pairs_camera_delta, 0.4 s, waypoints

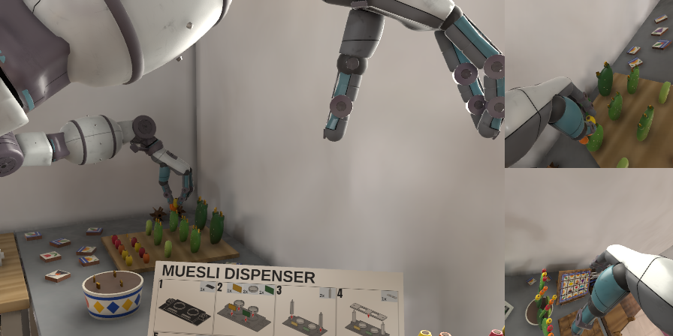R 152 -46 553, 9 98 18, 95 -3 -29, 119, tips 21 -14 152, 30 130 154, 6 130 155. L -251 100 1851, -3 97 25, -100 -3 1, 8, tips 21 -42 153, 34 -73 155, 9 -70 154. Camera 629, 1 -98 -21

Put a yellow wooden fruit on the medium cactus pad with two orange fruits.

R: position x=+0 y=+0 z=+0 thumb thumb_x=+0 thumb_y=+0 thumb_z=+0 index index_x=+0 index_y=+0 index_z=+0 middle middle_x=+0 middle_y=+0 middle_z=+0 | L: position x=+0 y=+10 z=+4 rotation rx=-0.7 ry=+0.2 rz=-0.1 grip=-8 thumb thumb_x=+2 thumb_y=-6 thumb_z=-2 index index_x=-1 index_y=+4 index_z=-1 middle middle_x=+0 middle_y=+1 middle_z=+0
